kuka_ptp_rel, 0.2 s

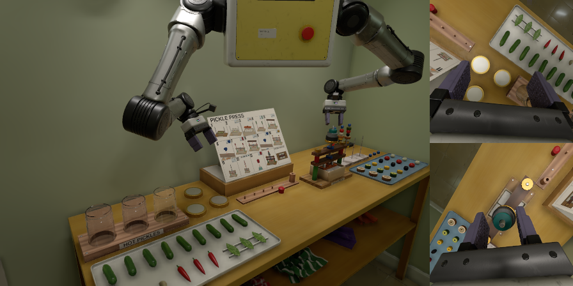R joints 27 62 -52 97 82 -95 42, 343 -403 295, -48 12 -87, 24 97 0, 46. L joints -41 21 1 135 53 -104 76, 93 214 279, -35 -51 -79, -84 55 2, 94. Torso joints 741. Base. Camera -874 232 594, 95 -5 -31, -5 -100 0

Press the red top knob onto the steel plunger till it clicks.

R: PTP_REL {A1 -0.31, A2 1.18, A3 -0.20, A4 7.15, A5 -2.32, A6 0.28, A7 2.48}
R: GRIP(46.6)
L: PTP_REL {A1 -0.06, A2 0.02, A3 0.03, A4 0.02, A5 0.01, A6 0.01, A7 -0.01}
